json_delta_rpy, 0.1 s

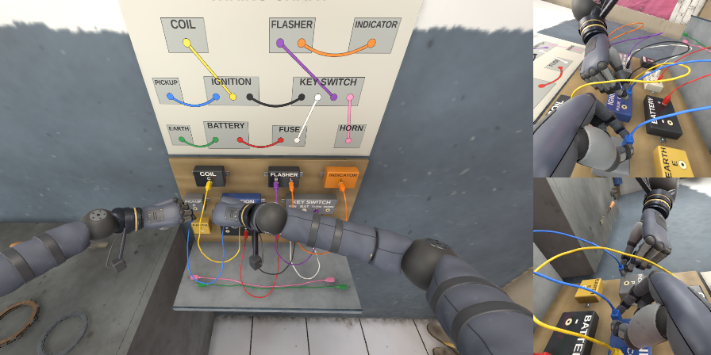R 578 116 231, 65 14 -75, 3 98 21, 1, tips 15 36 124, 16 59 125, 7 44 65, -10 42 57, -22 41 52. L 580 230 229, 64 -30 -71, 2 93 -37, 1, tips 14 -34 125, 16 -57 126, 7 -44 64, -10 -43 57, -21 -42 52. Base. Head 0 39. Camera 136 0 741, 78 -1 -62, -1 -100 0

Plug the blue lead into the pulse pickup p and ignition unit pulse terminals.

{"right": {"position": {"x": 4.5, "y": 0.0, "z": -0.6}, "rotation": {"roll": 0.0, "pitch": -0.2, "yaw": 2.5}, "grip": 0.00}, "left": {"position": {"x": 3.5, "y": -0.7, "z": 0.9}, "rotation": {"roll": 0.0, "pitch": -0.2, "yaw": -1.5}, "grip": 0.00, "middle": {"middle_x": -0.5, "middle_y": 0.5, "middle_z": 0.9}, "ring": {"ring_x": 0.2, "ring_y": 0.8, "ring_z": 1.1}}}
